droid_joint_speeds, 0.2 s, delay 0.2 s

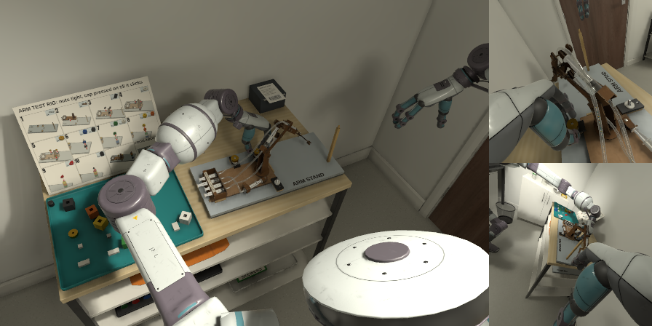R joints -22 127 52 65 149 -82 -83, 805 -449 222, 0 1 -100, 9 100 1, 119, tips 21 -14 152, 30 130 154, 6 130 155. L joints 120 34 -82 73 110 -65 -27, 873 70 62, -18 -7 -98, -43 90 1, 25, tips 23 -32 153, 33 -77 154, 9 -78 153. Torso joints 290. Base. Camera -36 240 1015, 66 -9 -75, -10 -99 4

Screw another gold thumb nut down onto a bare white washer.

[0.01, 0.00, 0.00, 0.02, -0.01, 0.01, 0.01, 0.00, 0.000, 0.000, 0.000, 0.000, 0.000, 0.000, 0.000, 0.000, 0.000, 0.24, 0.18, -0.37, 0.56, -1.10, 0.36, 2.07, 0.81, 0.000, 0.000, 0.000, 0.000, 0.000, 0.000, 0.000, 0.000, 0.000, -0.001, 0.000, 0.000, 0.00]
